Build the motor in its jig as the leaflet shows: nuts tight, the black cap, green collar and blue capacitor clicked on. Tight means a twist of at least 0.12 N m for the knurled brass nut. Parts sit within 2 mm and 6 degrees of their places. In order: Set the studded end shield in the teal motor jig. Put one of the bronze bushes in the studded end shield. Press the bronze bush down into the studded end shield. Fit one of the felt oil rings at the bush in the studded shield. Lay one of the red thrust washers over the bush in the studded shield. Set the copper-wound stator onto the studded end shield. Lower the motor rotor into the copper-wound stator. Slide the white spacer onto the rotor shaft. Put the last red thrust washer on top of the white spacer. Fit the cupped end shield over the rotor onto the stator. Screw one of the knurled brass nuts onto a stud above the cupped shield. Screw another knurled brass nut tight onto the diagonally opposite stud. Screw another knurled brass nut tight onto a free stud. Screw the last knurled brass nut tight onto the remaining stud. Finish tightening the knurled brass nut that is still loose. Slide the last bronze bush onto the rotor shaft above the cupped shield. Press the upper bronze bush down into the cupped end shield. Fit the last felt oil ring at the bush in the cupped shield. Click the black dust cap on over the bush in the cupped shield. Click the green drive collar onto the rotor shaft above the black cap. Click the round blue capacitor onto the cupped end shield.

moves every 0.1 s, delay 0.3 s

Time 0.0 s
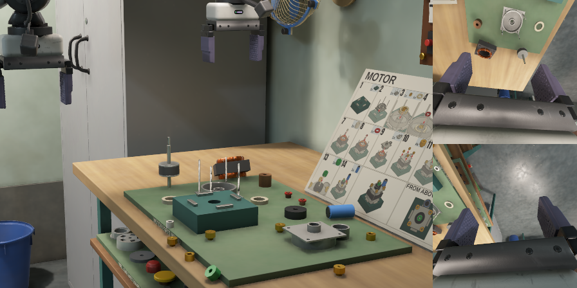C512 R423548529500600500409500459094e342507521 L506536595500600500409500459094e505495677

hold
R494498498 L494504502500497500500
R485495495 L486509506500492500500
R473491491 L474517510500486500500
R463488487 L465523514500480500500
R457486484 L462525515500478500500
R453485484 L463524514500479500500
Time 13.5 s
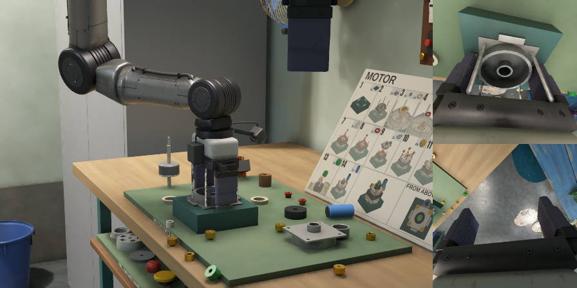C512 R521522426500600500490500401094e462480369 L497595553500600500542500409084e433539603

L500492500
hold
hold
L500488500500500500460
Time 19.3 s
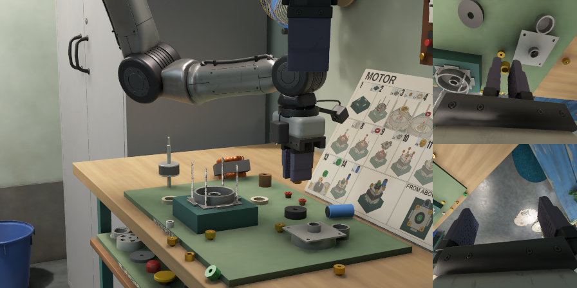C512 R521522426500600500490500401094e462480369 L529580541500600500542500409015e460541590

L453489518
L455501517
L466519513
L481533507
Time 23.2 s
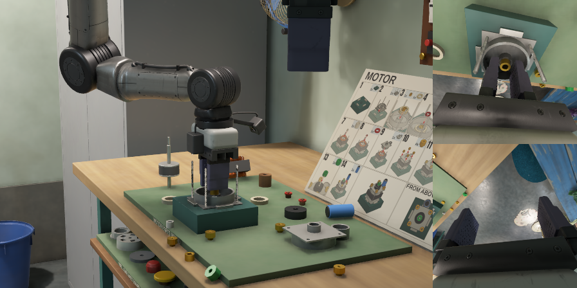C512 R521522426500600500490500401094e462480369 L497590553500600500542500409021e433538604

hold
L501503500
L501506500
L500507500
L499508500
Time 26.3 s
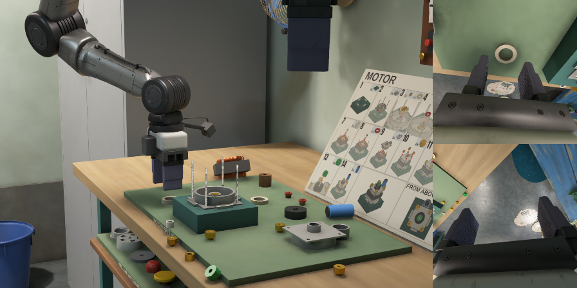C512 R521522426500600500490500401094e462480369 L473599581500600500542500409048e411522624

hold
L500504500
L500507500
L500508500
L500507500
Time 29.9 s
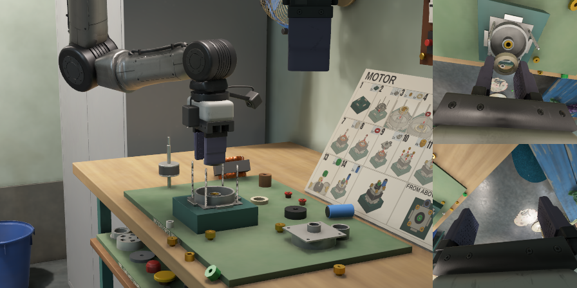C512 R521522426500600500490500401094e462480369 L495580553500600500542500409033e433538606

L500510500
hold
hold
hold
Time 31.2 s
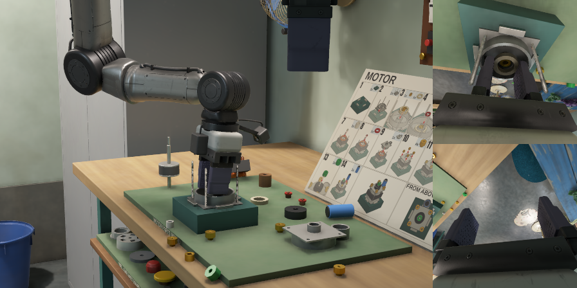C512 R521522426500600500490500401094e462480369 L496592553489599495542500409033e436539603

hold
hold
L500500500500500500508
hold
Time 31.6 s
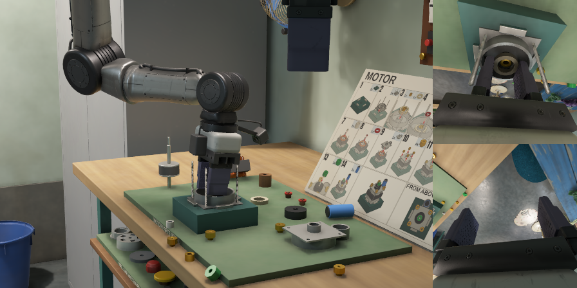C512 R521522426500600500490500401094e462480369 L496592553489599495542500409033e435539603

hold
hold
L500499500
L500491500
L500482500
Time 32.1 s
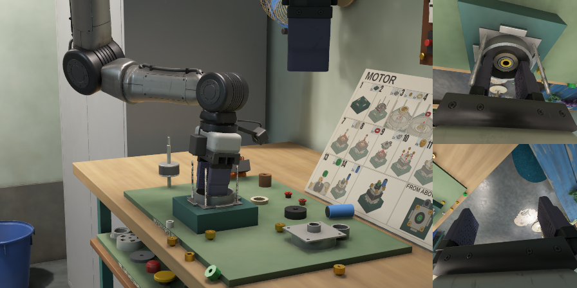C512 R521522426500600500490500401094e462480369 L496592553489599495542500409041e435539603

L501470501
L505463503500500499500
L517463509501500498500
L528471515502500497500
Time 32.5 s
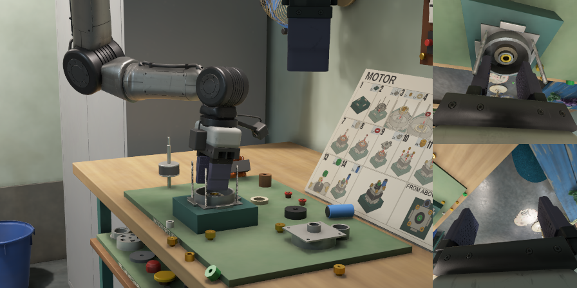C512 R521522426500600500490500401094e462480369 L496587553489599495542500409041e436539604

L538489521
L542508523501500498500
L544518524501500498500
L543521523501500497500
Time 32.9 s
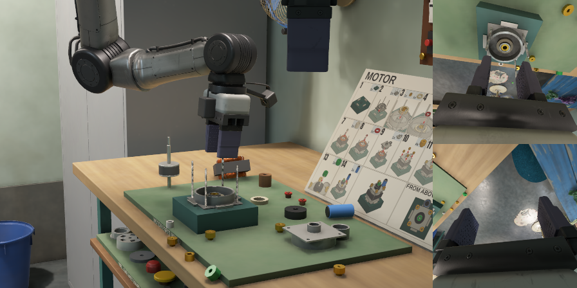C512 R521522426500600500490500401094e462480369 L502574556492600496542500409041e441538606

L543522524501500497500
L542522524501500497500
L540523522501500497500
L535525518501500497500
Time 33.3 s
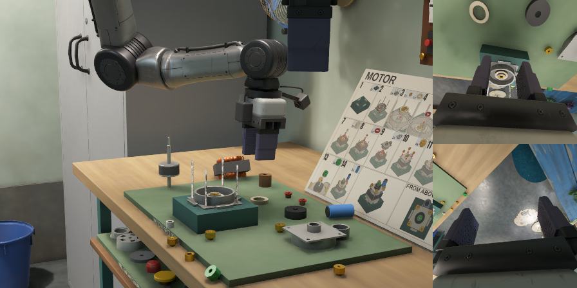C512 R521522426500600500490500401094e462480369 L522581567495600498542500409041e454536608

L524528513501500498500
L515528508501500498500
L507524504
L503518501
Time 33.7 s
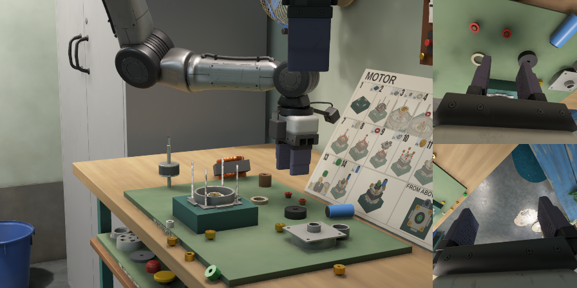C512 R521522426500600500490500401094e462480369 L537590575498600499542500409041e462535606

L501510500
hold
hold
L499500500
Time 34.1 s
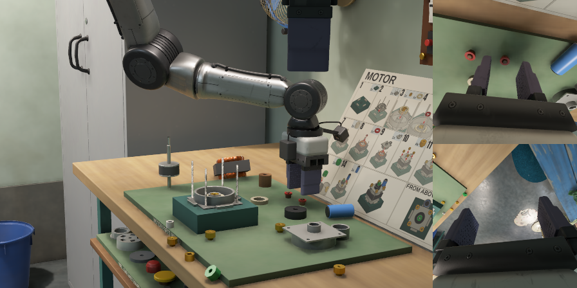C512 R521522426500600500490500401094e462480369 L541600578500600500542500409041e466536603

hold
hold
L500504500500500500487
L500508500
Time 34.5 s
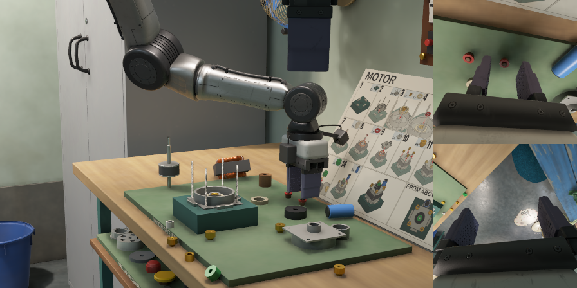C512 R521522426500600500490500401094e462480369 L541601577500600500542500409041e466536603

L499509500
L500507500
hold
hold
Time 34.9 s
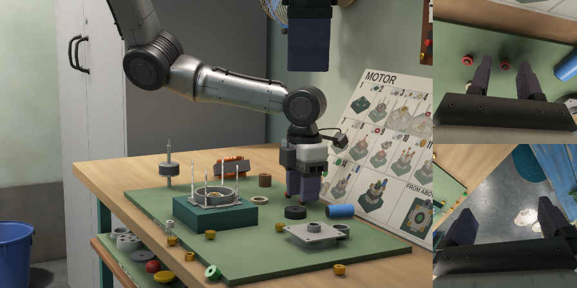C512 R521522426500600500490500401094e462480369 L541603578500600500542500409041e466536602

hold
hold
hold
L500500500500500500484
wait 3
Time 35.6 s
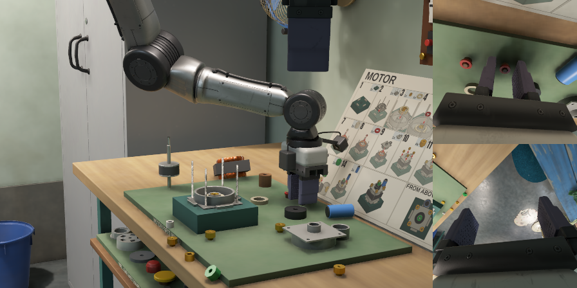C512 R521522426500600500490500401094e462480369 L541604578500600500542500409028e466536602

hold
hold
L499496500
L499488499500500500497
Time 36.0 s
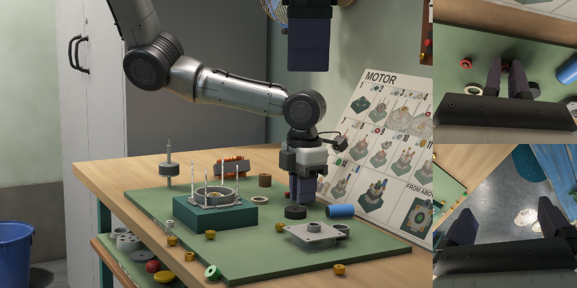C512 R521522426500600500490500401094e462480369 L541604578500600500542500409015e466536602

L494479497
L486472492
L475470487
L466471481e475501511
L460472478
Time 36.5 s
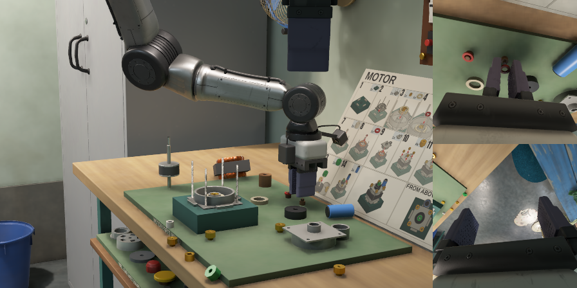C512 R521522426500600500490500401094e462480369 L539598577500600500542500409015e463536604

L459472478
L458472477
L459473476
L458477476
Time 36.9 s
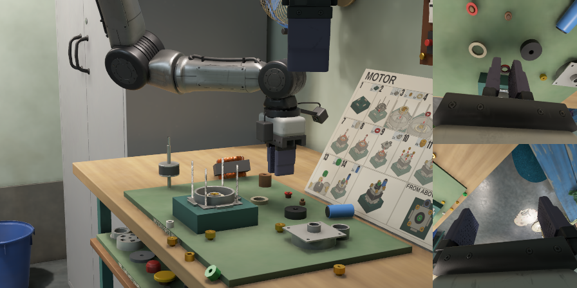C512 R521522426500600500490500401094e462480369 L527587570500600500542500409015e455536608

L456484475
L461500479
L472522485
L485534491
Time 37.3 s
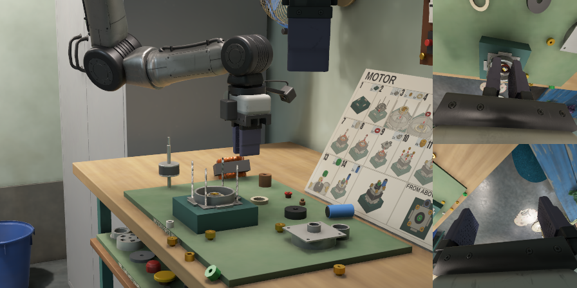C512 R521522426500600500490500401094e462480369 L510575560500600500542500409015e444537608

L494535496
L499528499
L501521500
L500513500
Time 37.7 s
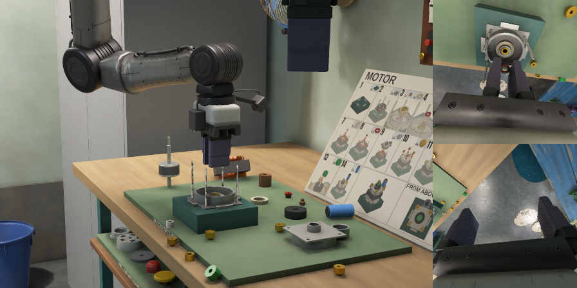C512 R521522426500600500490500401094e462480369 L497584553500600500542500409015e434538605

hold
hold
hold
L500502500
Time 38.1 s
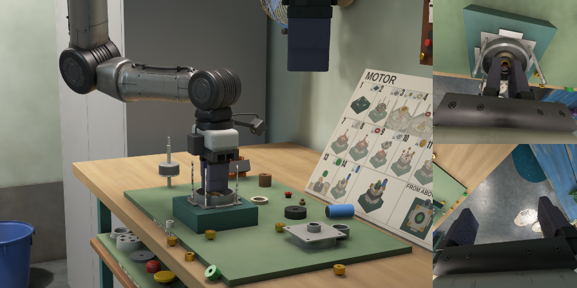C512 R521522426500600500490500401094e462480369 L497591553500600500542500409015e433539604

L500505500
L500505500
L500503500
L501502500
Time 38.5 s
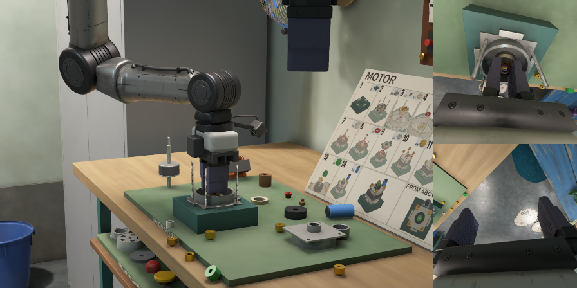C512 R521522426500600500490500401094e462480369 L497592553500600500542500409015e433539604

hold
hold
L500500500
L500500500500500500507
hold
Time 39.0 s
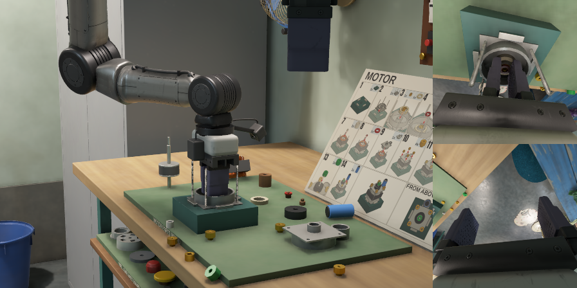C512 R521522426500600500490500401094e462480369 L497593553500600500542500409015e433539603

hold
hold
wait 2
L500499500
L500495500
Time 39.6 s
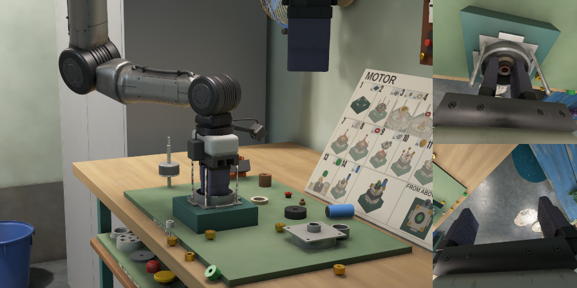C512 R521522426500600500490500401094e462480369 L497593553500600500542500409022e433539603

L500491500
L500493500
hold
hold
L500488500500499500540e502498504
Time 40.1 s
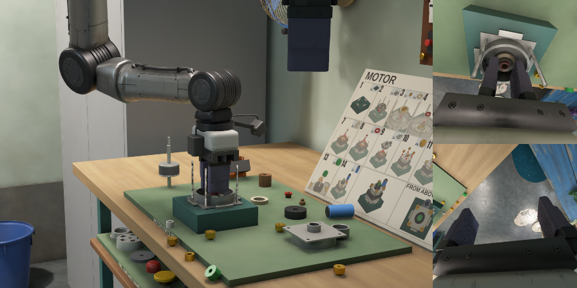C512 R521522426500600500490500401094e462480369 L497591553500600500542500409022e433539604

L500474501500497501540
L501462504498492501540
L501458509497486502540
L501463522496482503540
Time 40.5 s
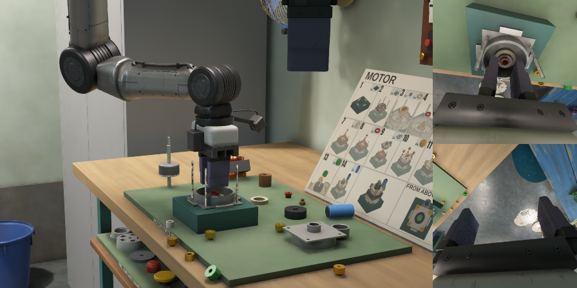C512 R521522426500600500490500401094e462480369 L497587553500600499543500410022e433539604

L502475537496480504540
L503492548496480503540
L504506551496481503540
L505513551495481502500
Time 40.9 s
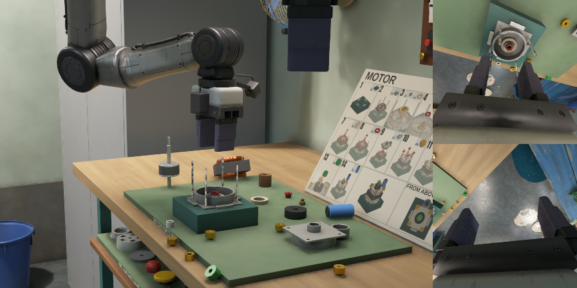C512 R521522426500600500490500401094e462480369 L498572560497600494561497421050e432538606

L505515550495480502500
L505516551496480501500
L505515550496480501500
L505515551496481500500
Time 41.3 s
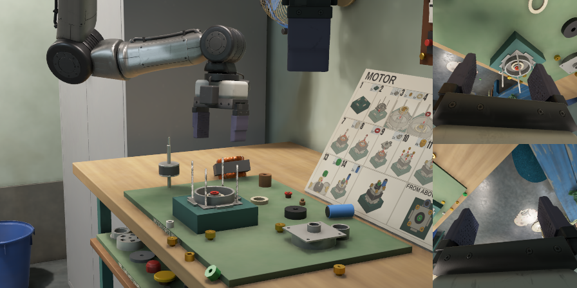C512 R521522426500600500490500401094e462480369 L500574581496599486581495441086e425534612

L505515551495481500500
L505515551495481500500
L506515550496481499500
L506514548496481499500
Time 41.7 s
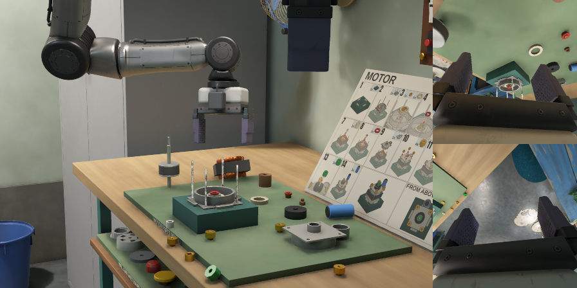C512 R521522426500600500490500401094e462480369 L502581605501597477595493471094e420531614

L505513546496482499500
L505512540497485499500
L504511532498488499500
L503512520499492499500
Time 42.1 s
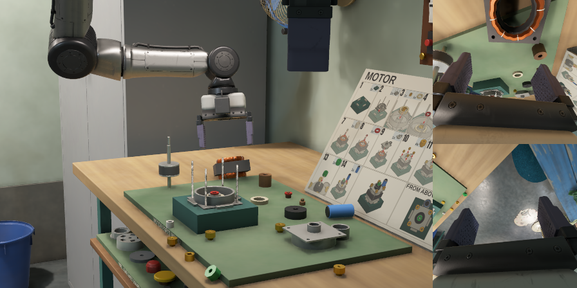C512 R521522426500600500490500401094e462480369 L504587626509596472600491499094e423531616

L501513511
L500509504
hold
hold
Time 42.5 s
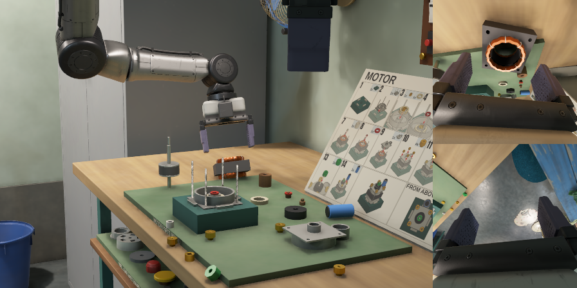C512 R521522426500600500490500401094e462480369 L505592635513595471599490511094e426531616

L501507497
L502514495
L503519493
L503520494
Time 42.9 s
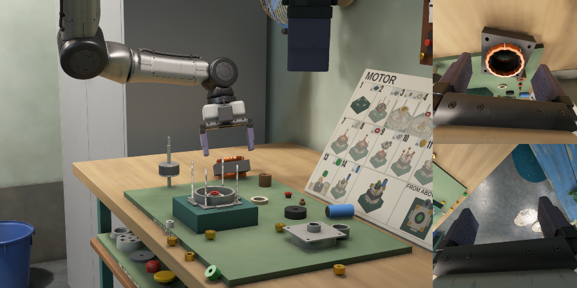C512 R521522426500600500490500401094e462480369 L506594636513595471599490511094e427532616

L503517495
L502511497
L501506498
hold
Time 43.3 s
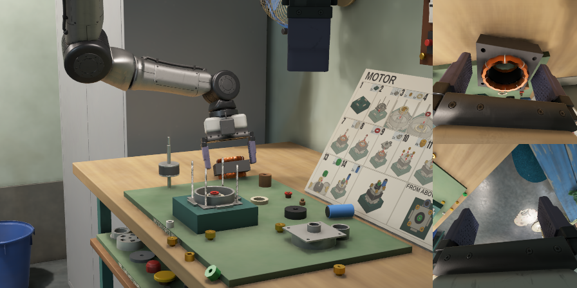C512 R521522426500600500490500401094e462480369 L507602633513595471599490511094e430534613

hold
hold
L500500500500500500472
hold
hold
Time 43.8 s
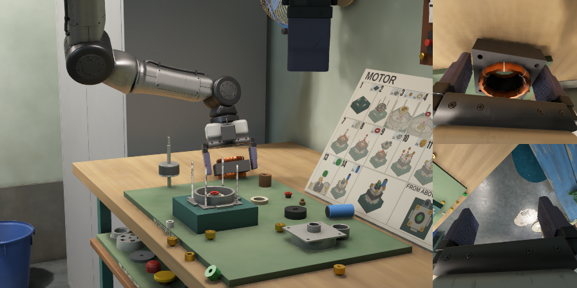C512 R521522426500600500490500401094e462480369 L507603633513595471599490511094e431534613

hold
hold
hold
hold
hold
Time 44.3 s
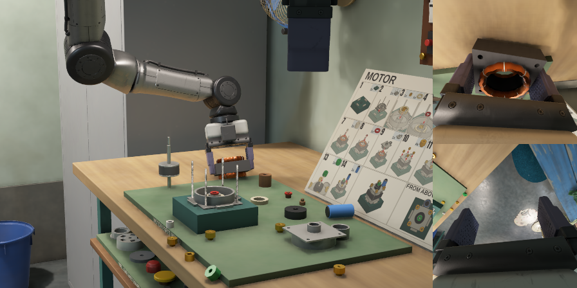C512 R521522426500600500490500401094e462480369 L507603633513595471599490511078e431534613

L500496499
L499489495500502500500
L498482487502506500500
L498478476503512501500
L496475465504518502500
